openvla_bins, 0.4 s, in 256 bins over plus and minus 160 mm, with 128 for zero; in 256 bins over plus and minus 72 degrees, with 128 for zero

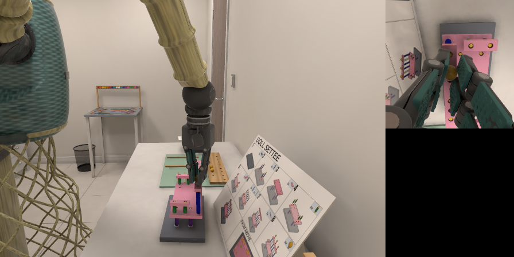R 15 132 714, 0 97 25, -94 -9 33, 13. Base. Camera 493, 0 -97 -25

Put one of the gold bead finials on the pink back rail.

128 130 129 128 131 129 0 128 128 128
